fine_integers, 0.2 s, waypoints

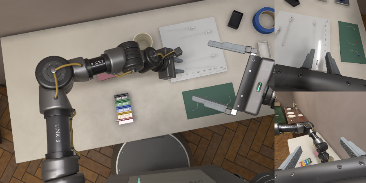R 385 -93 1363, 42 84 -34, 89 -33 31, 110. L 497 -126 912, 0 -68 -73, -100 1 0, 32. Camera 295 61 1886, 12 -1 -99, -10 -99 -1
38495,-9329,136306,-17102,-14919,-14744,11000,49733,-12649,91215,17775,-17884,6986,3173

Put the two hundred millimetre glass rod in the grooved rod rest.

38498,-9340,136301,-17102,-14918,-14746,11000,49667,-13455,90198,17779,-17883,6991,1772
